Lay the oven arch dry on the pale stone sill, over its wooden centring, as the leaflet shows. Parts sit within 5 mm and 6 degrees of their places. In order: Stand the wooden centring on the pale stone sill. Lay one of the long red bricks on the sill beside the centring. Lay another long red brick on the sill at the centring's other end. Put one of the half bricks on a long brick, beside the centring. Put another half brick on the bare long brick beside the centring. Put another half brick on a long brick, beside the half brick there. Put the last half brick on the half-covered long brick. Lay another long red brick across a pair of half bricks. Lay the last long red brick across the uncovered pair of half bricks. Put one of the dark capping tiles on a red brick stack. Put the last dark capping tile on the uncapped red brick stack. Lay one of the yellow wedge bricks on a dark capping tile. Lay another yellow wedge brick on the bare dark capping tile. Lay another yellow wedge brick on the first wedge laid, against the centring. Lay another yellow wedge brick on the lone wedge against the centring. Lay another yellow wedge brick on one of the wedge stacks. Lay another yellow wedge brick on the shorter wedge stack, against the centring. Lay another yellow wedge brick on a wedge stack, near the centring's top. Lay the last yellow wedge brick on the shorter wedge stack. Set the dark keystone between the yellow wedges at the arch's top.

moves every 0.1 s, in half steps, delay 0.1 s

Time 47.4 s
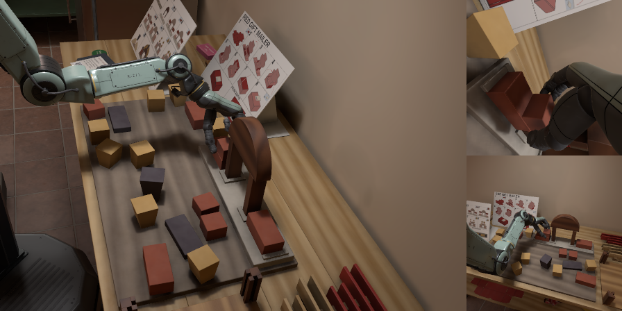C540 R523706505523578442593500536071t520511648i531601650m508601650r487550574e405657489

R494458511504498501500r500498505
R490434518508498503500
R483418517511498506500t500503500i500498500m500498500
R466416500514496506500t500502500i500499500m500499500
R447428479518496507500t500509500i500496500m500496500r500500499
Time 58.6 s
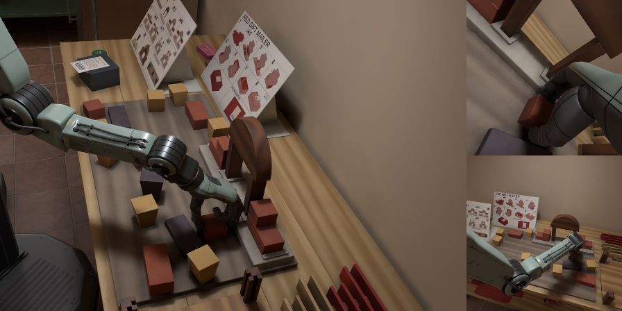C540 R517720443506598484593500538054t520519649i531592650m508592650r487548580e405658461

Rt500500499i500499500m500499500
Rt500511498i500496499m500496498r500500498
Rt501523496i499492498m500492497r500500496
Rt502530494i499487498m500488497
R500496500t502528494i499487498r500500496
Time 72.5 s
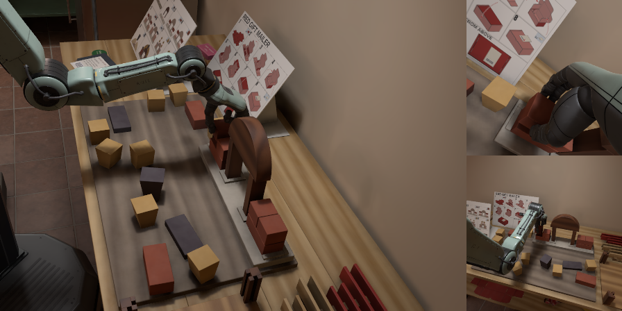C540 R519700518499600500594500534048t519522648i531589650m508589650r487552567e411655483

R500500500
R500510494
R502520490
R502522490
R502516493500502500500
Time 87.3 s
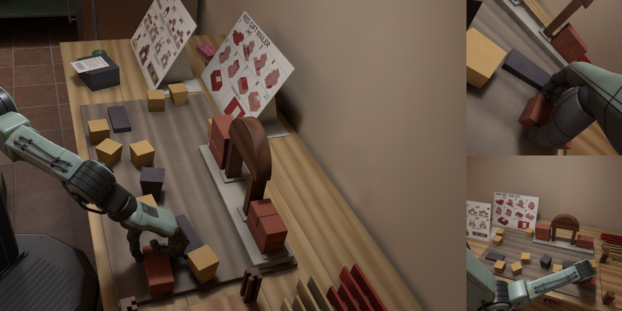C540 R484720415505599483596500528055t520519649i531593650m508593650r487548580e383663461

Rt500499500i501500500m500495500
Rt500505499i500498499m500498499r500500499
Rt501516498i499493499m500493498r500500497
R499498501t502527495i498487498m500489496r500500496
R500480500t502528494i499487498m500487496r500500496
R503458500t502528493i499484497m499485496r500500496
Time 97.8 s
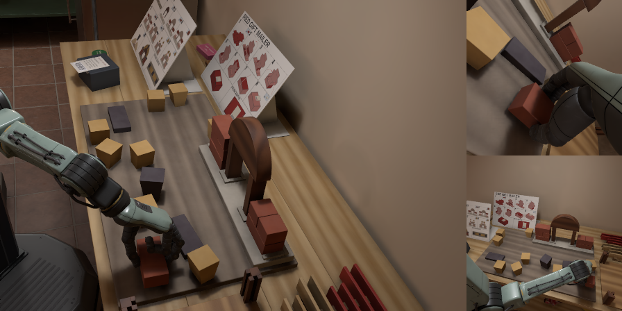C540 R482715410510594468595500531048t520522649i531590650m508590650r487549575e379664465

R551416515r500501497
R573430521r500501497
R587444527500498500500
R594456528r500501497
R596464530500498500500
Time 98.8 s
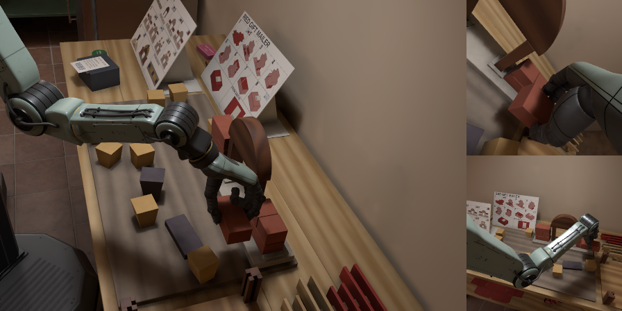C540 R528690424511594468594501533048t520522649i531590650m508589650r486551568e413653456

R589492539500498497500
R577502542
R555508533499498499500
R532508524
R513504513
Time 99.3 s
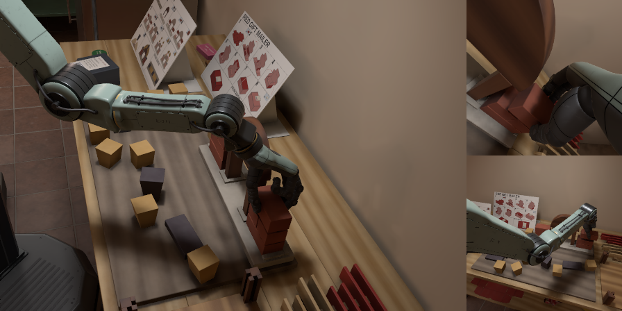C540 R548690434510594468594501534048t520522648i531590650m508589650r486551568e431642457

hold
hold
hold
R500498500
hold
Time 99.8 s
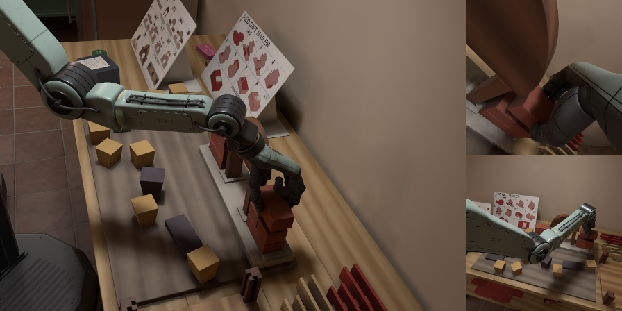C540 R549691435511594468594500535048t520522648i531590650m508589650r486551568e432641457

R499504504
R494514508
R494520511
R494518511
R497510508
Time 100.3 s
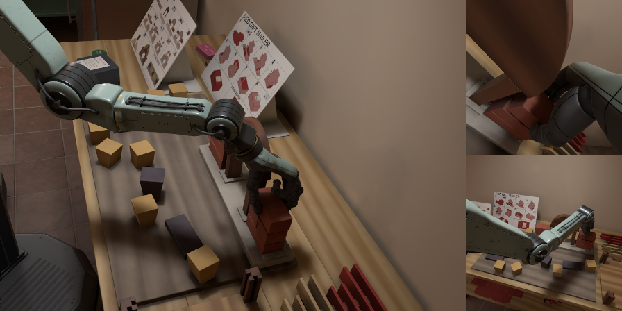C540 R549694437511594468594500535048t520522648i531590650m508589650r486551568e432642458

hold
R499498501
Rt501528494
hold
R500500500t500515498i499492499m500493498
R500502500t501500500i500501500m500499500
Rt501500500m500501500
Rt501500500i500501500
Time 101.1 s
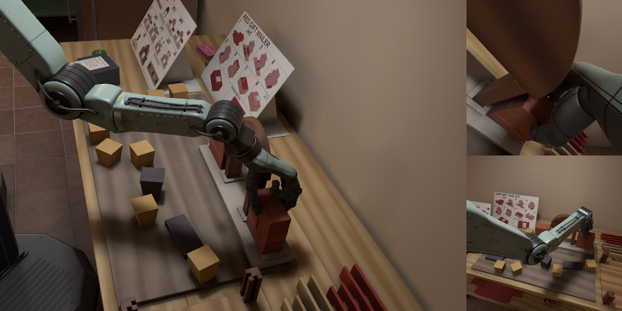C540 R548695438512594468594500535051t520520649i531590650m508590650r486551568e431643459

Ri500501500m500501500
Rt500499500i500501500m500501500
Rt500496500i500505500m500505500r500500501
Rt499492500i500508500m500509500r500498505
Rt499492500i500508500m500509500r500499506
Rt500496500m500505500r501499506
Rr501499506
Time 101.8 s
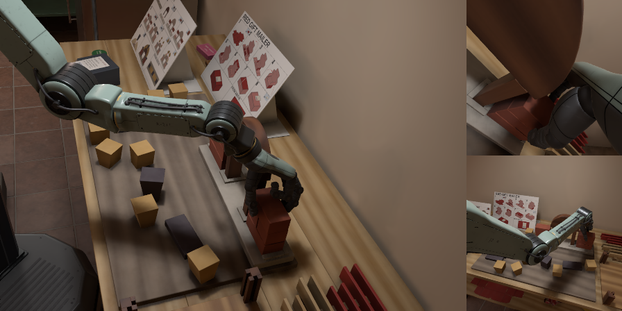C540 R548696438511594468594500535067t519512649i531599650m508599650r486550572e431643459

R501492496r501499505
R504476487r500499504
R506456475501498501500
R503438463
R484434463506498503500t500499500i500501500m500501500
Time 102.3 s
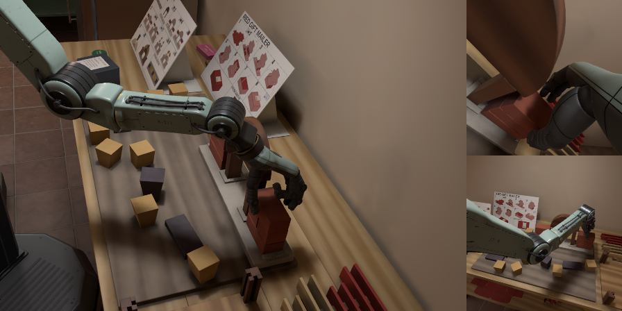C540 R549691435511594468594501535070t520511649i531600650m508601650r487548579e433641457

R449444474511496503500
R421472488514492506500
R407500502517492509500
R407524510517492509500
R411542512517492509500
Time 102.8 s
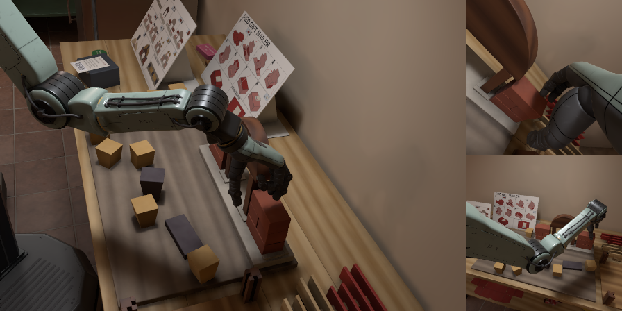C540 R534680430509597479592500540071t520511649i531601650m508602650r487548579e425646452

R416556512515492510500
R423564510514494509500
R425570509513494507500
R428572509513494507500
R436572509513496507500
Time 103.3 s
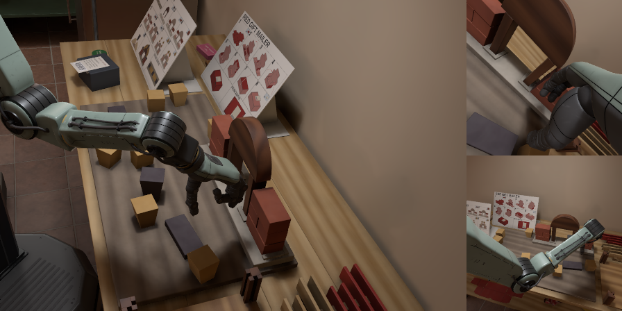C540 R512695433504600492589500547072t520511649i531601650m508602650r487548579e408655454

R449570508510496507500
R465560504507496504500
R480546503
R493528501
hold
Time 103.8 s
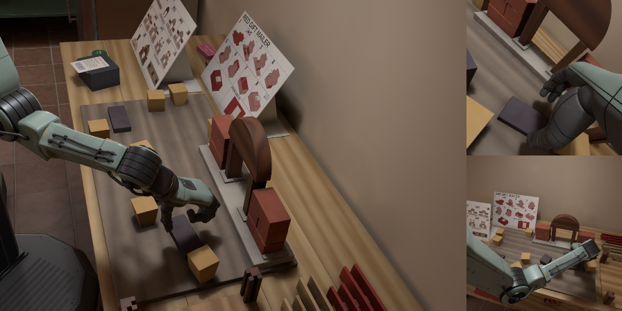C540 R499712435500600500587500550072t520511649i531601650m508602650r487548579e399659456

R500502500
hold
hold
R500512500
R500524500
R500534500
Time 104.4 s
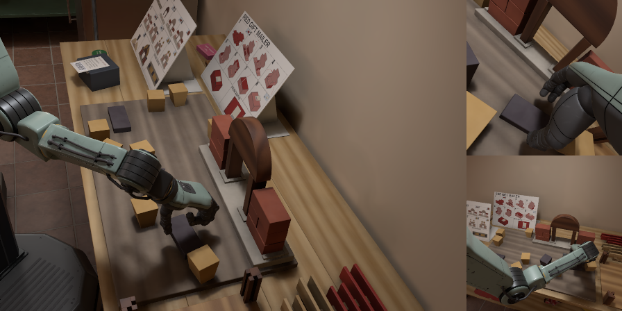C540 R499714435500600500587500549072t520511649i531601650m508602650r487548579e399659456

R500538500t500501500i499498500m500498500
R500532500t500505500i499495500m500495500
R500522500i500495500m500495500
R500512500t500504500i500495500m500495500
Rt500504500i500495500m500495500
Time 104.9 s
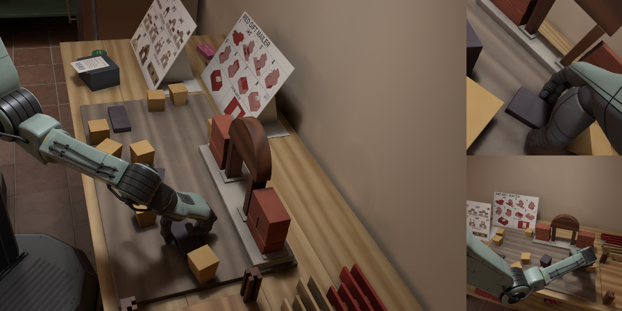C540 R499723435500600500587500550064t520514649i530597650m508597650r487548579e400659456

Ri500495500m500495500
Rt500504500i500495500m500494500
Rt499504500i500495500m500494500
Rt499504500i500495500m500494500
Rt500505499i500498499m500498499
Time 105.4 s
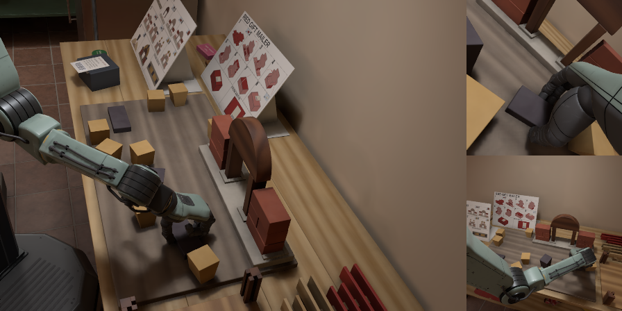C540 R499723435500600500587500549052t520519649i531590650m508590650r487548579e400659456

Rt501516498i499494499m500494498r500500497
R500496500t502527495i499489498m499489496r500500496
R500478500t502528494i499487498m499487496
R500456500t502529493i499485497m499484495r500500497
R500430500i499484497r500500497
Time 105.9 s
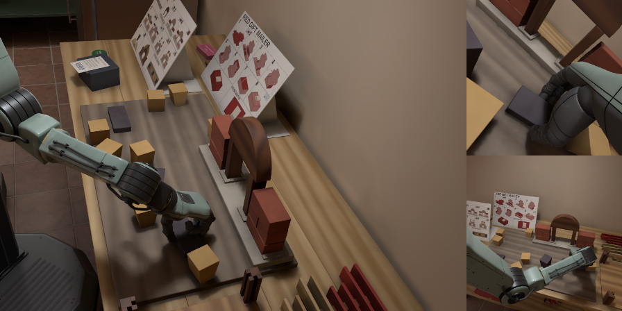C540 R499720435500600500587500549049t520521649i531589650m508589650r487548576e399659456

R501408499r500500497
R509396497r500501497
R517394495501502501500r500501497
R531396489501504501500
R547404485500506500500r500501497
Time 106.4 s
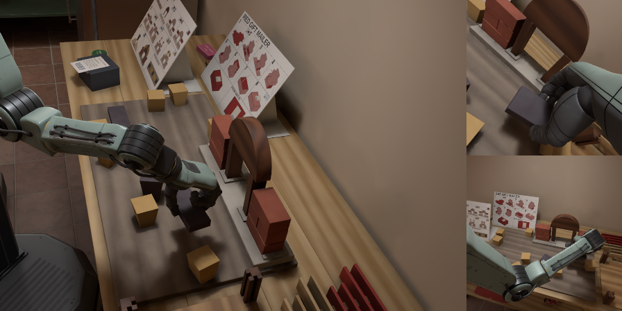C540 R501695434500600500587500548048t520521649i531588650m508589650r487549571e402658454

R565420478500508500500
R581440474500510500500
R595460472500512500500r500502499
R601478474500512500500
R603490486499510499500
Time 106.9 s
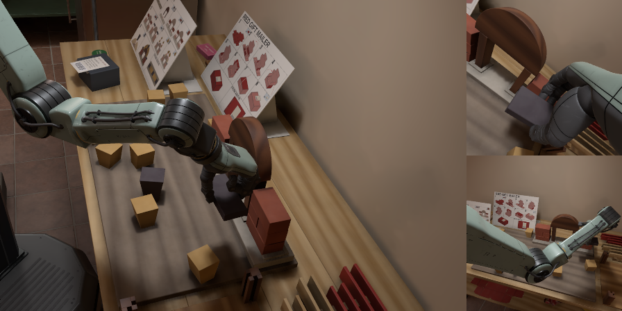C540 R523678428499600501591500540048t520521649i531588650m508589650r487551568e421647447

R603500500499510499500
R593512518
R579520532499504496500
R555522533
R534516526
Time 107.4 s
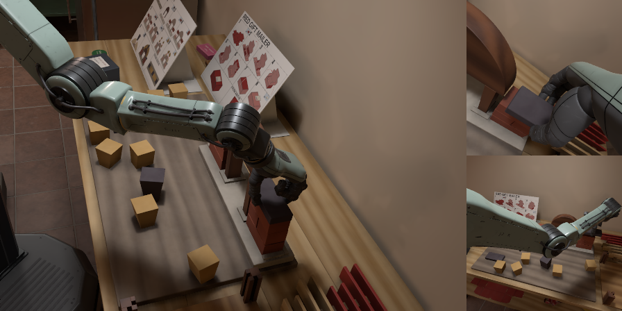C540 R548681431499600500594501535048t520521649i531588650m508589650r487552568e440631445

R513508513
R501502504
hold
hold
R497510506
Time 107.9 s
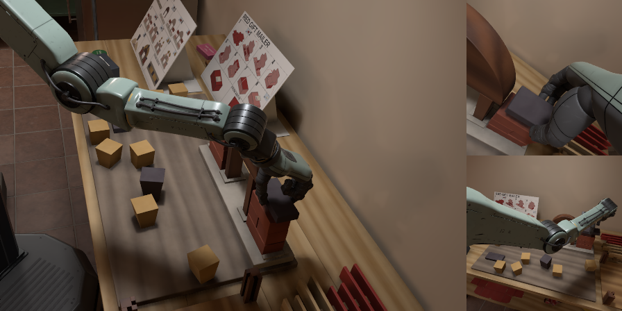C540 R550683434500600500594500534048t520521649i531588650m508589650r487552568e442629446

R496522510499498501500
R496524513
R497514508
R497508503
hold
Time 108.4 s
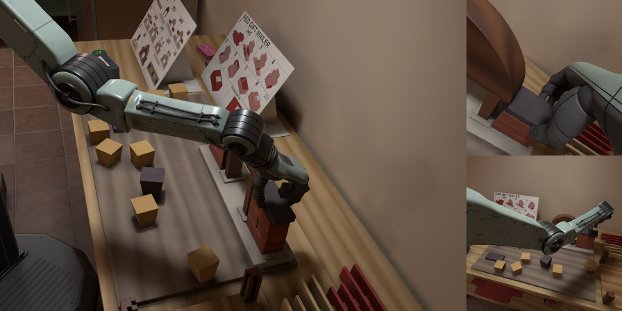C540 R550688436500600499594501535048t520521649i531588650m508589650r487552568e442630448

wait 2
R500502500t502522496i499489498m500489497
Rt501508499i500496499m500496499
Rt500499500i500501500m500501500
hold
Ri500501500m500501500
Rt500499500i500501500m500501500
Rt500498500i500503500m500503500
Rt500494500i500507500m500507500r500498503
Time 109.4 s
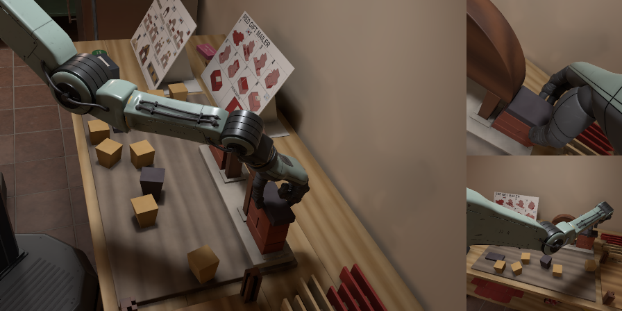C540 R549688436500600499594500535054t520518649i531591650m508591650r487552568e442630448

Rt500492500i500509500m500509500r500497507
Rt500495500i500507500r500497508
R500500500r500499507
R500496500r500500505
R500480500r500500503
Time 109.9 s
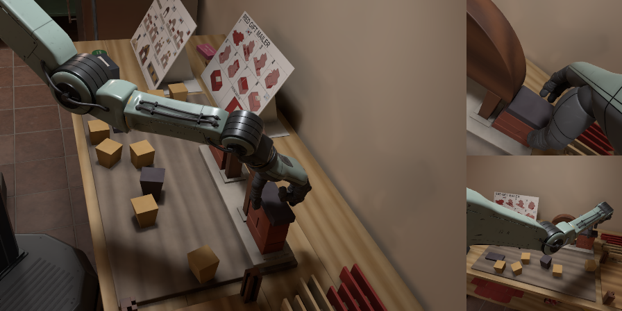C540 R549688436500600499594501535070t520511649i531600650m508600650r487549577e442630448

R500460500
R500434500
R497412503t500499500i500501500m500501500r500500501
R487402510
R474406519m500501500
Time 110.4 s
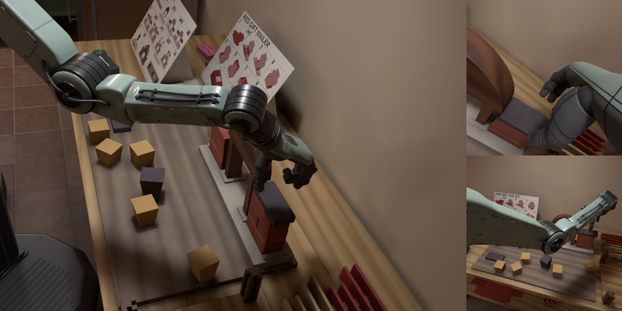C540 R549672436500600499594500535071t520511649i531601650m508601650r487549579e442630448

R457424531
R440442542
R429462553
R420476558
R416492560
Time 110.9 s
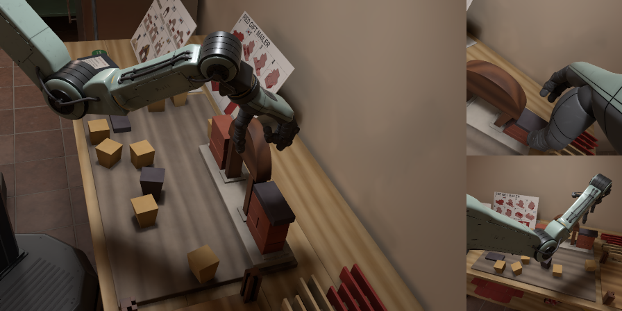C540 R534654447501600499594500535072t520510649i531601650m508601650r487549580e436637452

R414504561
R413514562
R416518563
R416522563
R417526564
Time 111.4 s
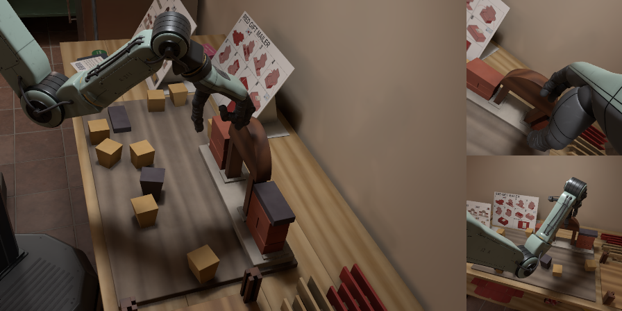C540 R511656463501600499594500535072t520510649i531601650m508601650r487549580e419651461

R419528565
R420530567
R423532567
R426532567
R430534568
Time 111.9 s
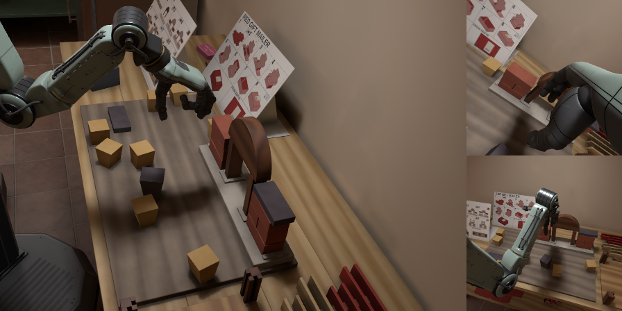C540 R488664481500600499594500535072t520510649i531601650m508601650r487549580e398661470

R431538570
R433540571
R435540571
R440542573
R441546574
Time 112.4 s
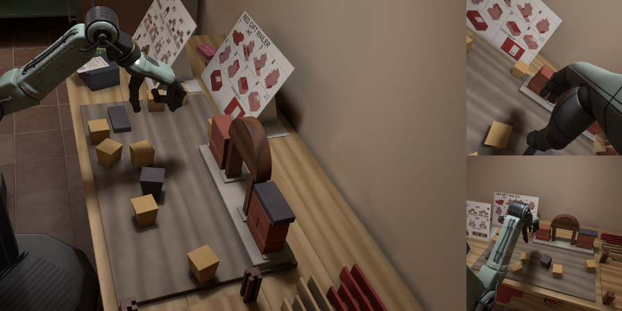C540 R470675501500600499594500535072t520510649i531601650m508601650r487549580e375665473

R445548576
R448548576
R448550576
R451552576503500500500
R452552577
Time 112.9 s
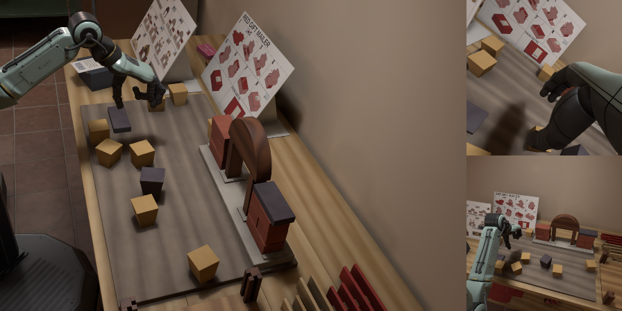C540 R455688522500600499594501535072t520510649i531601650m508601650r487549580e361665468

R452552577
R452552577
R452552577
R457554570
R462554559
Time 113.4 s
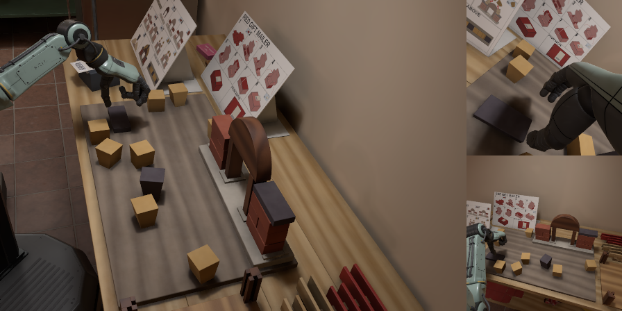C540 R441703543500600499594500535072t520510649i531601650m508601650r487549580e361665464

R474548539
R488540520
R497524506
hold
hold
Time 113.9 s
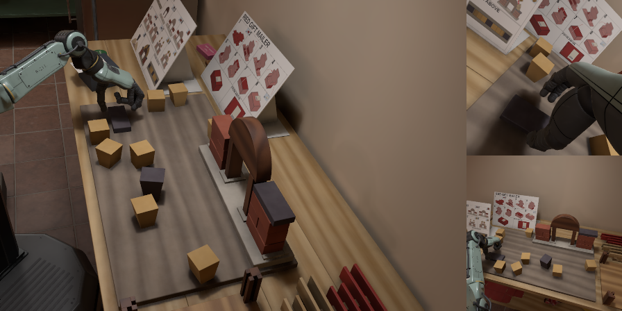C540 R437713551500600500594500535072t520510649i531601650m508601650r487549580e363665464

hold
R500512500
R500524500
R500534497
R500538497t500502500i500498500m500498500
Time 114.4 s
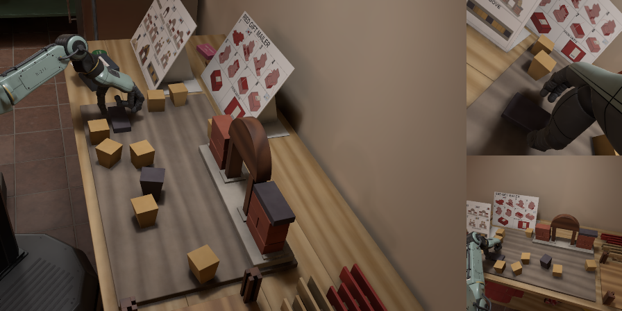C540 R437717551500600500594500535072t520510649i531601650m508601650r487549580e363665464

R500534500t500505500i500495500m500495500
R500524500t500505500m500495500
R500512500t500505500i500495500m500495500
Rt500504500i500495500m500495500
Rt500504500i500495500m500495500
